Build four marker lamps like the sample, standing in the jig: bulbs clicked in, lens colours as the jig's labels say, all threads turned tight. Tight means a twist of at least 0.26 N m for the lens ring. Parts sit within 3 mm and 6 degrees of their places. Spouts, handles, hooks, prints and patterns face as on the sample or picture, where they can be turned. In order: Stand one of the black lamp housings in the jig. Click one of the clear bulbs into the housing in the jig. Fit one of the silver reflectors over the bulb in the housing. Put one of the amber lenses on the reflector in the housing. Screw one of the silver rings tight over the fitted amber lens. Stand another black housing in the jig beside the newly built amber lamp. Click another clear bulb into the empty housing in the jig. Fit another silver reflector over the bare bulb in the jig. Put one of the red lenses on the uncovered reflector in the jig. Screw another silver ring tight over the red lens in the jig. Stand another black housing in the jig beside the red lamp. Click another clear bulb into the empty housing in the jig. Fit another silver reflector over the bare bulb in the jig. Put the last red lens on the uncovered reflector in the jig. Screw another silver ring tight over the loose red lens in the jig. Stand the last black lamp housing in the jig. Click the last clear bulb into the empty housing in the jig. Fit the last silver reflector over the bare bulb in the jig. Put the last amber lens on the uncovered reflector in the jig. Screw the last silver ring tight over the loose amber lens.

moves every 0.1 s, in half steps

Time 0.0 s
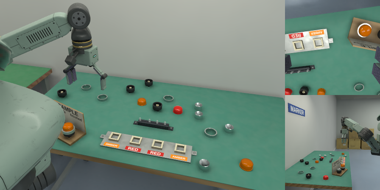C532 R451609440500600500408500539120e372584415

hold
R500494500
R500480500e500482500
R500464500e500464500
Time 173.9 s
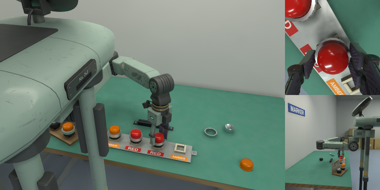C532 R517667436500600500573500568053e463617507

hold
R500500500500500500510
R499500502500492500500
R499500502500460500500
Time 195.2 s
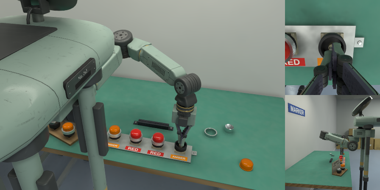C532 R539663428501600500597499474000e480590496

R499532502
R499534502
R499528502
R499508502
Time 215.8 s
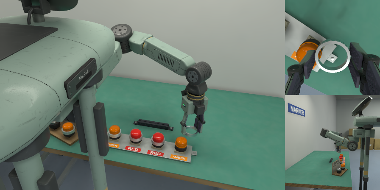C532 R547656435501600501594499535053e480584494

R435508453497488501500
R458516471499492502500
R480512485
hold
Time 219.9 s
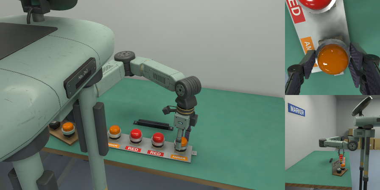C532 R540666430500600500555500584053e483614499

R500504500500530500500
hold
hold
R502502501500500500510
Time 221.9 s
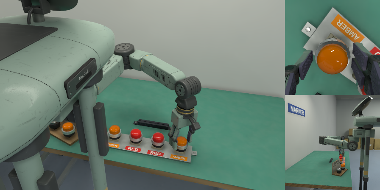C532 R540666430500600500413500451063e482605499

R500500500500382500500
R500500500500382500500
R500500500500382500500
R500500500500382500500
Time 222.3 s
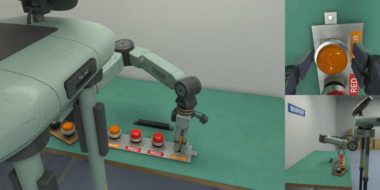C532 R540666430500600500479500402063e481600498

R500500500500382500500e500482496
R500500500500380500500
R499500502498384499500
R500500500498380499500
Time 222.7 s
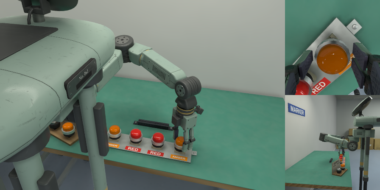C532 R540666430500600500557500418063e481596498

R500500500500382500500
R500500500499384502500
R500500500499382502500
R500500500500382500500e497474492
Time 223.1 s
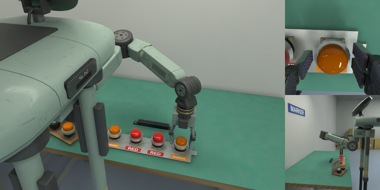C532 R540666430500600500599500487063e480589496

R500500500500388500500
R500500500500428500500
R500500500500470500500
hold
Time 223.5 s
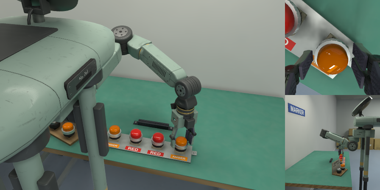C532 R540666430500600500592500540063e480586495

hold
R500500500500500500481
R500502500500508500500
R500502500500546500500
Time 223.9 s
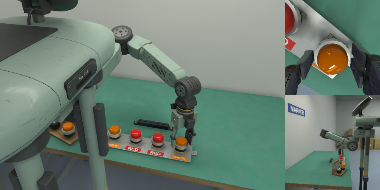C532 R540667430500600500592500538057e480586495

R500500500500586500500
R500500500500608500500
R500500500500612500500
R500500500500616500500
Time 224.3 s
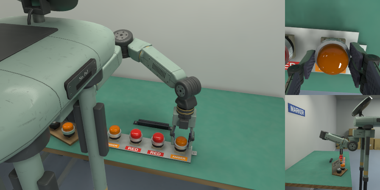C532 R540667430500600500596500471053e480591496

R500500500500614500500
R500500500500614500500e502534510
R500500500500616500500
R502502501500616500500
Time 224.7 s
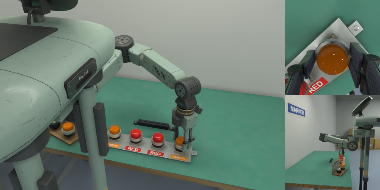C532 R540667430500600500545500411053e481597498

R502500501500614500500
R502500501500614500500
R500500500501616498500
R500500500501616498500
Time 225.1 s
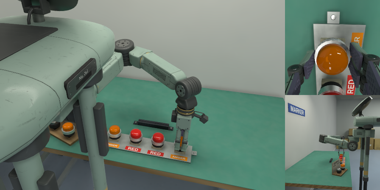C532 R540667430500600500466500406053e481601499

R500500500500614500500
R502500501500614500500
R502500501500614500500e504524502
R500500500500614500500
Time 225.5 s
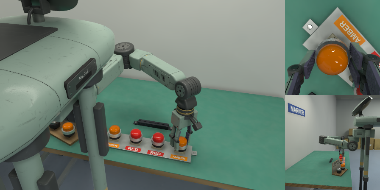C532 R540667430500600500409500459053e482605499

R500500500500614500500
R500500500501616498500
R502500501501614498500
R502500501500614500500
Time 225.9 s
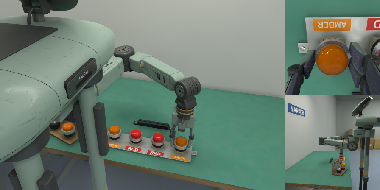C532 R540667430500600500407500537053e482608499

R503500499500616500500
R501500498500616500500e501522503
R500500500500614500500
R500500500500614500500
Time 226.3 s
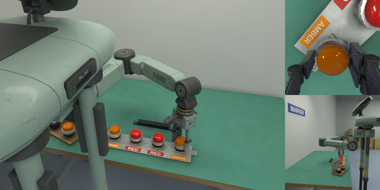C532 R540667430500600500463500593053e482612499

R500500500501614498500
R500500500501616498500
R500500500500612500500
R500500500500598500500
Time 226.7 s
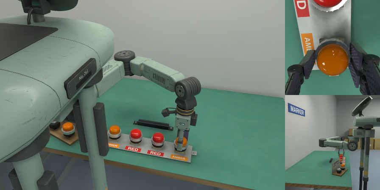C532 R540667430500600500541500591053e483614499

R500500500500576500500
R500500500500544500500
R500500500500518500500
hold
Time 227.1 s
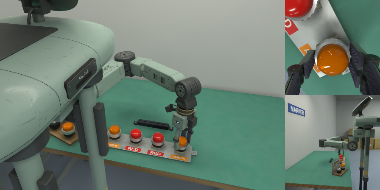C532 R540667430500600500570500571053e483614499

hold
R500500500500500500510
R500498500500494500500
R500498500500462500500
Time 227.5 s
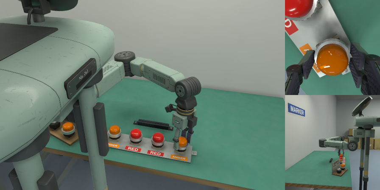C532 R540667430500600500569500572058e483614500

R500498500500426500500e500498500
R500500500500402500500
R501500498500400500500
R500500500500400500500
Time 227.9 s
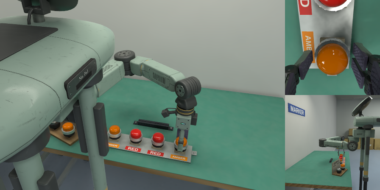C532 R540667430500600500517500598063e483613499

R500500500500400500500
R500500500500400500500
R500500500500400500500
R500500500498400499500e498494499
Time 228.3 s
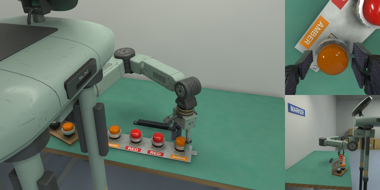C532 R540667430500600500450500586063e482610499

R500500500498406499500
R500500500500438500500
hold
R500500500500496500500
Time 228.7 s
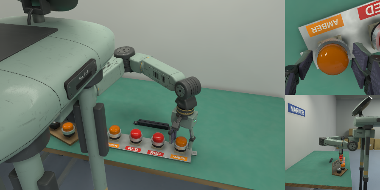C532 R540667430500600500417500556063e482609499

hold
R500500500500500500480
R500502500
R500502500500506500500
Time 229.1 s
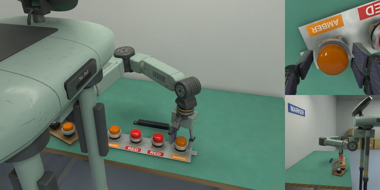C532 R540667430500600500417500555059e482609499

R500502500500536500500
R500500500500570500500
R500500500500590500500
R500500500500592500500
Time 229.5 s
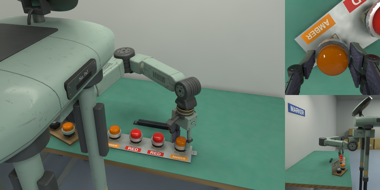C532 R540667430500600500445500583053e482610499

R500500500500594500500
R500502500500594500500e502520501
R500502500500594500500
R502500501501596498500
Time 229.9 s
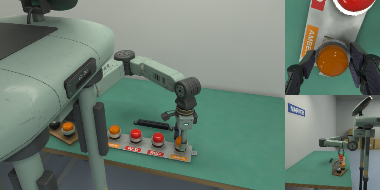C532 R540667430500600500506500600054e482613500

R500500500500588500500
R502500501500576500500
R503500499500548500500
hold
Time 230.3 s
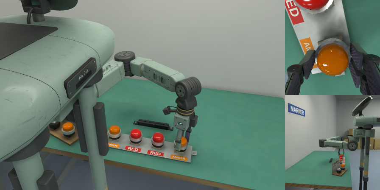C532 R540667430500600499552501586053e483614499

hold
hold
R500500500501504498514
hold
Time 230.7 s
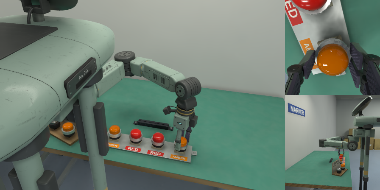C532 R540667430500600500553500585056e483614499

hold
hold
hold
hold
R500498500
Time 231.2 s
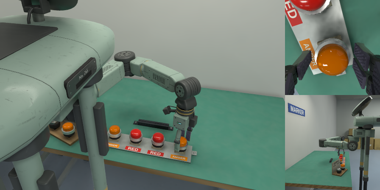C532 R540667430500600500554500584067e483614500

R500494500
R500478500
R500454500
R500424500
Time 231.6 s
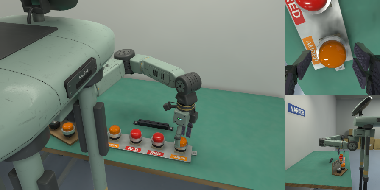C532 R540661430501600500554500584067e483611499

R500400500
R500390500
R500400500
R500432500e498452490
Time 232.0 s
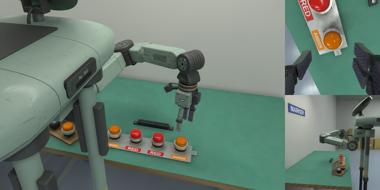C532 R540640430501600500554500584067e483601498

R500466500
hold
hold
hold
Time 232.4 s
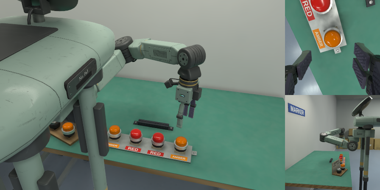C532 R540638430501600500554500584067e483597497

hold
hold
hold
hold
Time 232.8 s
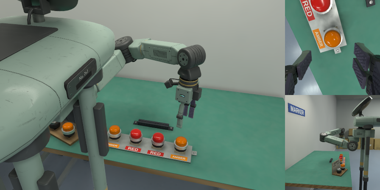C532 R540638430500600500554500584067e483597497

hold
hold
hold
hold
